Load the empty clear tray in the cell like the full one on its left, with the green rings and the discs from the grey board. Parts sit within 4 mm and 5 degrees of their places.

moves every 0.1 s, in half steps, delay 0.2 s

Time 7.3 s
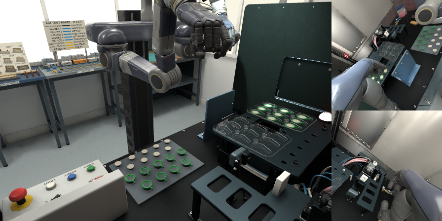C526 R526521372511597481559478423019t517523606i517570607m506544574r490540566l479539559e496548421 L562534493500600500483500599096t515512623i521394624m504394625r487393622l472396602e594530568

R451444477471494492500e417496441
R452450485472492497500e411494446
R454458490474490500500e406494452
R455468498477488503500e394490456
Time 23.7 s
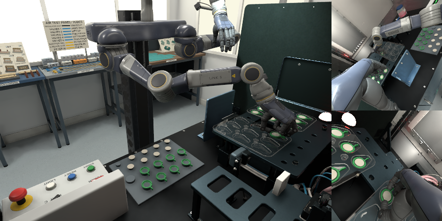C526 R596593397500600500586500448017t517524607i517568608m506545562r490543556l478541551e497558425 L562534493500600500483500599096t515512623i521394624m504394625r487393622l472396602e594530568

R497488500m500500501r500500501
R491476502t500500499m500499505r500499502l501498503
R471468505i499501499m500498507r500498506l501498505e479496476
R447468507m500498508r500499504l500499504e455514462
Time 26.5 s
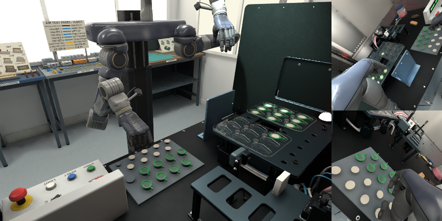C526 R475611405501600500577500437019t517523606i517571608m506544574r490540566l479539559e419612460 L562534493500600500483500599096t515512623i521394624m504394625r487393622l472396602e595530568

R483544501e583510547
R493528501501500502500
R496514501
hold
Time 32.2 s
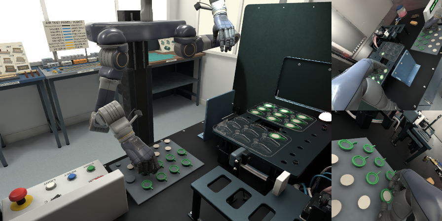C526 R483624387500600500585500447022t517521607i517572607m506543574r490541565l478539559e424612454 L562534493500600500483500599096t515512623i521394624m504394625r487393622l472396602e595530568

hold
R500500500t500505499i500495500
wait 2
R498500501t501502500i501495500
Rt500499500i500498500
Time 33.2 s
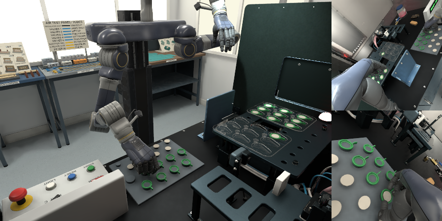C526 R483624387500600500585500447016t517524607i517567608m506543573r490541565l479539559e424612453 L562534493500600500483500599096t515512623i521394624m504394625r487393622l472396602e595530568

R528442513t500507498m500500497r500500497l501501497
R551436523m500500497e496474440
R570438531m500500497r500500497l500500498
R580438536m500500497l500500498
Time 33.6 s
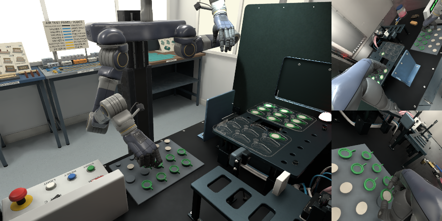C526 R487614389501600500585499447016t517524607i517568608m506543569r490541561l479540555e423608444 L562534493500600500483500599096t515512623i521394624m504394625r487393622l472396602e595530568

R583438537500498500500
R583440537m500500497r500501498l500501498
R581440535
R583442531502498499500
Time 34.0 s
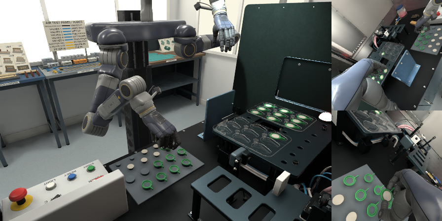C526 R505601396500600500585500448016t517524607i517568608m506543565r490541558l479540553e430600428 L562534493500600500483500599096t515512623i521394624m504394625r487393622l472396602e595530568

R588446527m500501499r499501499l500501499e570442440
R593456518500498500500
R598468504499498498500
R601480489499498498500
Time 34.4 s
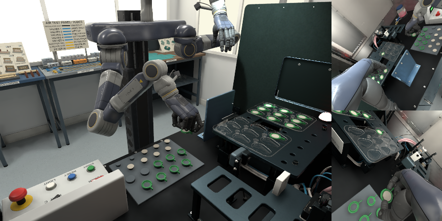C526 R524589403500600500586500449016t517524607i517568608m506544563r490542557l478541552e446588415 L562534493500600500483500599096t515512623i521394624m504394625r487393622l472396602e595530568

R602492478
R603498472499498498500
R600502469
R600502469
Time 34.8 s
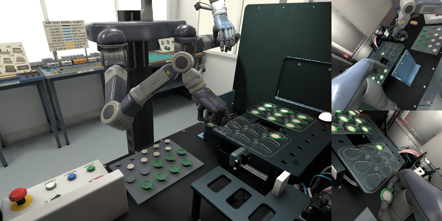C526 R547585400499600500587501450017t517524607i517568608m506544563r490542557l478542551e463578412 L562534493500600500483500599096t515512623i521394624m504394625r487393622l472396602e594530568

R600502469e569452507
R599504467499498498500
R595508468
R576520473
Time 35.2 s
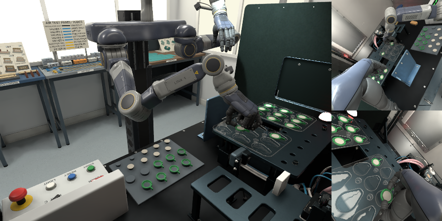C526 R570586394499600501587501451017t517524607i517568608m506544563r490542557l478542551e479567414 L562534493500600500483500599096t515512623i521394624m504394625r487393622l472396602e594530568

R551532480498500497500
R523532487
R502524493
R495514497
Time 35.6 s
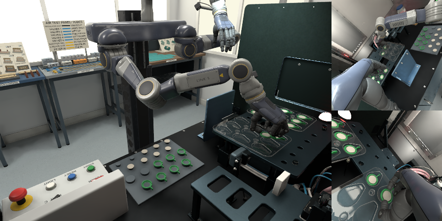C526 R585590390499600501587501451017t517524607i517568608m506544563r490542557l478542551e489562419 L562534493500600500483500599096t515512623i521394624m504394625r487393622l472396602e594530568

hold
R497500500
hold
Rt501505498i501495498r500501499
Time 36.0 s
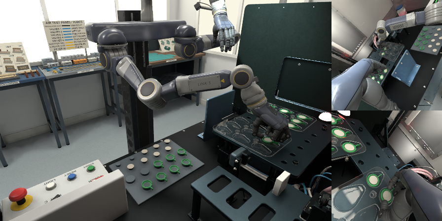C526 R585593389500600500587500451017t517524607i517568608m506544563r490542557l478542551e489563419 L562534493500600500483500599096t515512623i521394624m504394625r487393622l472396602e594530568

Rt500502499i500498499
R494496499t500499500i500501500r500499500
Rt499497500i499502500r500499500
R497496500i500502500
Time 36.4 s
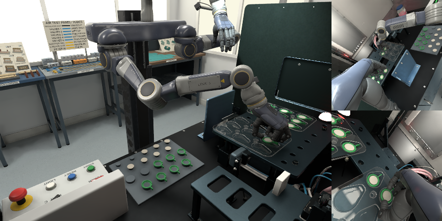C526 R585593389500600500587500451017t517524607i517568608m506544563r490543556l478542551e489563419 L562534493500600500483500599096t515512623i521394624m504394625r487393622l472396602e594530568

R497488500t500499500i500502500m500499504r500500503l500499502
R492476503m500499507r500499504l501497503
R470468511m500499507r500497504l500498505
R444468516m500500506r500499506
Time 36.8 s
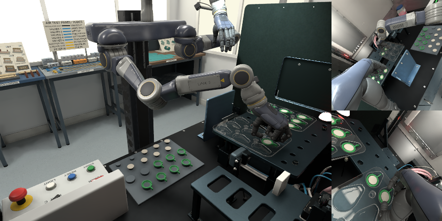C526 R585591389500600500587500451020t517522607i517570608m506544565r490542558l478541552e489562419 L562534493500600500483500599096t515512623i521394624m504394625r487393622l472396602e594530568

R418478522t500501500m500500504l500500502e438530470
R402490527m500500503l501500502
R392498532r500500502
R392498532l501500502
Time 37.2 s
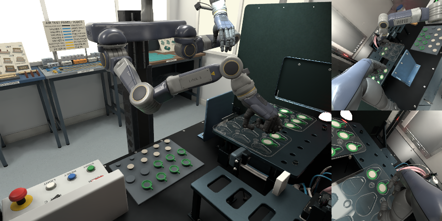C526 R572585392501600499587499451019t517523607i517570608m506543573r490540564l478539557e476569413 L562534493500600500483500599096t515512623i521394624m504394625r487393622l472396602e594530568

R392498532501502502500r500500501l500500502
R392498532501504502500
R392502532501506502500
R392506532502506503500e431538509
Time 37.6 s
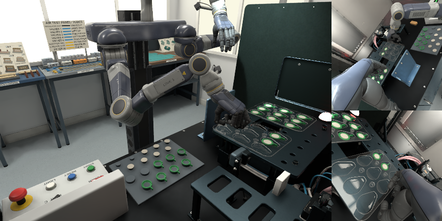C526 R549585399501600499587499450018t517523607i517570608m506543574r490540566l479539559e460580412 L562534493500600500483500599096t515512623i521394624m504394625r487393622l472396602e594530568

R393514529502506503500e427540517
R396524526501506502500e428548532
R399538524501506502500e428556547
R401548520501508502500e427560563
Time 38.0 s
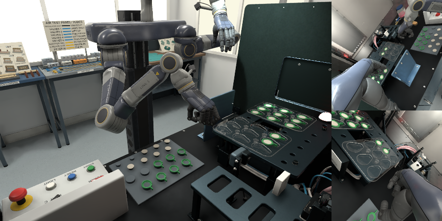C526 R527587405501600499584499446018t517523607i517570608m506543574r490540566l478539559e444590417 L562534493500600500483500599096t515512623i521394624m504394625r487393622l472396602e595530568

R402554519501508502500
R405556519501508502500
R408556519501506502500
R410556518501506502500
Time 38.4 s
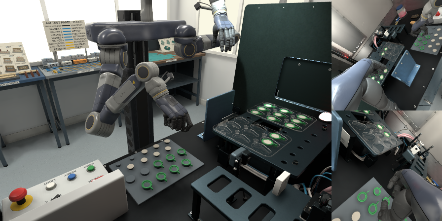C526 R506598409501600500581499441018t517523607i517570608m506543574r490540566l478539559e429604435 L562534493500600500483500599096t515512623i521394624m504394625r487393622l472396602e595530568

R418552516501506502500
R428550516501504502500
R442550513500504503500
R461552508
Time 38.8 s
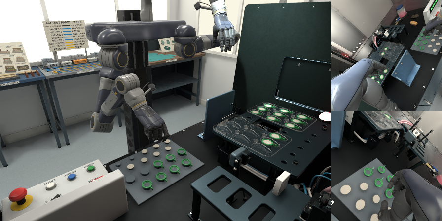C526 R487609412501600500578499438018t517523607i517570608m506543574r490540566l478539559e430616467 L561534493500600500483500599096t515512623i521394624m504394625r487393622l472396602e595530568

R474552506
R485542504501500502500e576486560
R494526502e535492531
R497512502e510496513
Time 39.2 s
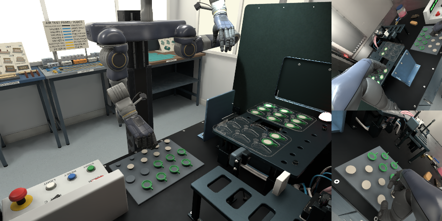C526 R480620414501600500577500436018t517523607i517570608m506543574r490540566l478539559e453615488 L562534493500600500483500599096t515512623i521394624m504394625r487393622l472396602e595530568

hold
hold
hold
R497506500t500505500i500495500
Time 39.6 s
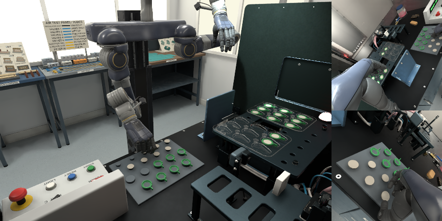C526 R479623414500600500577500436018t517523607i517570608m506543574r490540566l478539559e454615490 L562534493500600500483500599096t515512623i521394624m504394625r487393622l472396602e595530568

R497512500
R498510501i500495500
Rt501502499i501495500
Ri501495500
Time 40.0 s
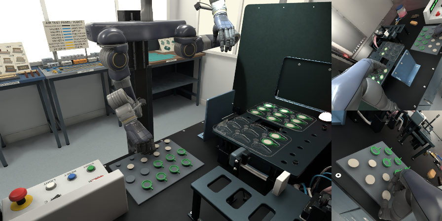C526 R479624414500600500577500436012t517528607i517566608m506543574r490540566l478539559e456614492 L562534493500600500483500599096t515512623i521394624m504394625r487393622l472396602e595530568

Ri500499500
Rt500500499i500498499
R498498501t499502499i500497498m500500497r500500497l501500497
R499490498500498500500
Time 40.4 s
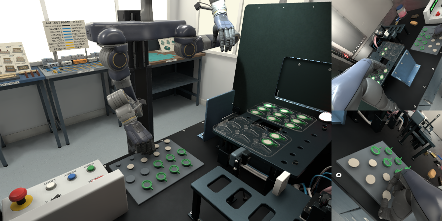C526 R479624414500600500577500436010t518528606i518563608m506543574r490540566l478539559e456614492 L562534493500600500483500599096t515512623i521394624m504394625r487393622l472396602e595530568

R502482493500494500500t500504499i501495498m500500497r500500497
R512480480499490498500m500500497r500500497l501500498
R525482464500486500500m500500497l500500498
R537490450500482500500m500500497r500500497l500500498e368496372
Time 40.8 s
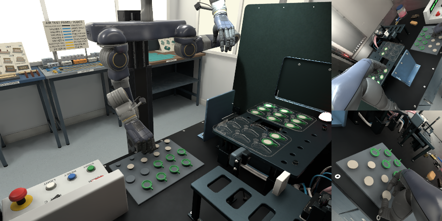C526 R481621412500600500580500439010t518528607i518563608m506543570r490540562l479539556e447617484 L562534493500600500483500599096t515512623i521394624m504394625r487393622l472396602e595530568

R544496440500480500500
R547500440500480497500m500500497r500501498l500501498
R540504448500482497500
R526508469498488497500
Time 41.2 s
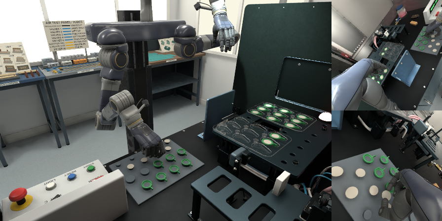C526 R489620401499600500587501450010t518528607i518563608m506543567r490540560l479539554e427615463 L561534493500600500483500599096t515512623i521394624m504394625r487393622l472396602e595530568

R511510488498494497500m500501499r500501499l500501499
R502508499
hold
Rr499501499
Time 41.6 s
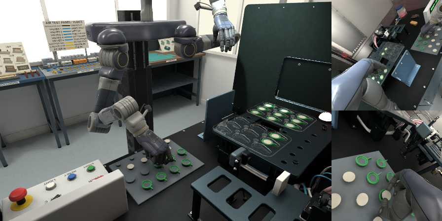C526 R494622396500600500590500457010t518528607i518563608m506544564r490541558l478541552e424611452 L562534493500600500483500599096t515512623i521394624m504394625r487393622l472396602e595530568

hold
Ri501496498
Rt500501499i500498499
Rt500499500i500501500r501499500
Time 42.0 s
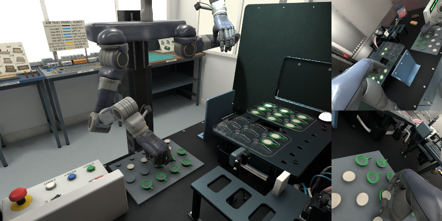C526 R494622395500600500590500457010t518528607i518563608m506544564r490542557l478541552e424611452 L562534493500600500483500599096t515512623i521394624m504394625r487393622l472396602e595530568

Rt500498500i500502500
Rt500496500i500504500
Rt499492500i499509500m500499503r500500502l500500502
Rt499494500m500500506r500500504
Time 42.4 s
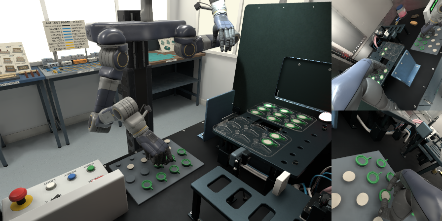C526 R494622395501600500590500457013t518526607i518565608m506544564r491541558l478541552e424611452 L562534493500600500483500599096t515512623i521394624m504394625r487393622l472396602e595530568

Rm500500506r500499503l501498505
Rm500500506
R498502501t500501499m500500504r499500502l500500503
R500508503r500500502l500500502
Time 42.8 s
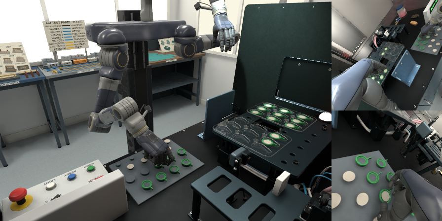C526 R494622396501600500590500457023t517520607i517573608m506544571r491540561l479539557e424611452 L562534493500600500483500599096t515512623i521394624m504394625r487393622l472396602e595530568

Rr500500502l500500502
R500502503m500500501r500500502
Rr500500502
Rr500500502
